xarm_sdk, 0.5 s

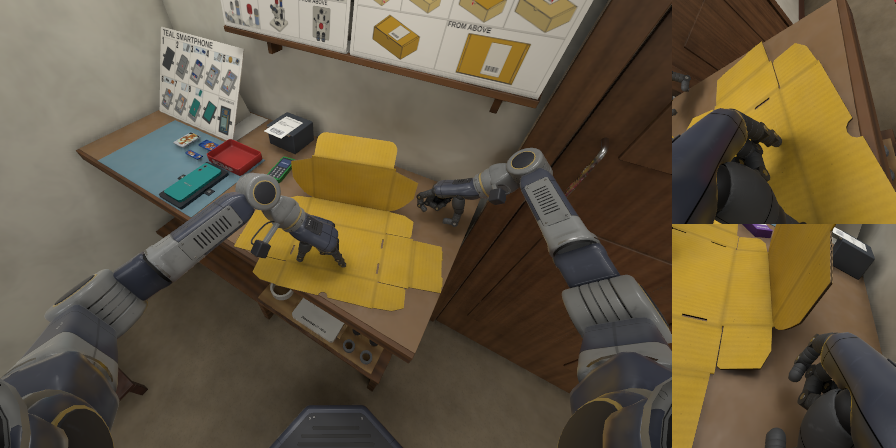R 599 -257 31, -13 21 -97, 59 80 10, 30, tips 16 16 107, 16 78 108, 6 44 74, -10 40 66, -21 39 60. L 471 36 21, 5 -1 -100, 14 99 0, 63, tips 15 6 125, 15 -100 126, 6 -44 74, -10 -41 65, -22 -39 59. Base. Head 0 50. Camera 117 3 586, 64 0 -77, 0 -100 0
right.set_servo_cartesian([598.7, -257.3, 31.1, 174.3, -13.2, 145.0])
right.set_gripper_position(262)
right.move_thumb(16.0, 16.1, 107.0)
right.move_index(16.4, 77.6, 107.8)
right.move_middle(6.3, 43.8, 74.4)
right.move_ring(-9.9, 40.0, 66.3)
right.move_little(-21.3, 39.2, 59.7)
left.set_servo_cartesian([471.3, 36.3, 21.4, 179.9, 2.8, 171.8])
left.set_gripper_position(554)
left.move_thumb(14.8, 5.8, 124.9)
left.move_index(15.3, -99.7, 125.6)
left.move_middle(6.3, -43.8, 73.7)
left.move_ring(-9.6, -40.5, 65.3)
left.move_little(-21.7, -39.3, 59.0)
base.move(0.0, 0.0, 0.0)
head.move(-0.1, 49.9)

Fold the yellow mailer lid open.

right.set_servo_cartesian([639.3, -186.2, 3.8, 180.1, -9.1, 157.9])
right.move_thumb(15.9, 15.8, 106.8)
right.move_index(15.8, 77.2, 107.2)
right.move_middle(6.3, 43.8, 74.5)
right.move_ring(-9.9, 40.0, 66.5)
right.move_little(-20.5, 39.3, 59.3)
left.set_servo_cartesian([481.6, 15.6, 12.1, 179.9, 2.8, 171.8])
left.set_gripper_position(105)
left.move_thumb(15.9, -32.6, 126.4)
left.move_index(16.3, -60.9, 126.6)
left.move_middle(6.3, -43.7, 71.2)
left.move_ring(-10.1, -40.5, 63.5)
left.move_little(-21.2, -39.3, 57.1)
base.move(-0.2, 0.0, 0.0)
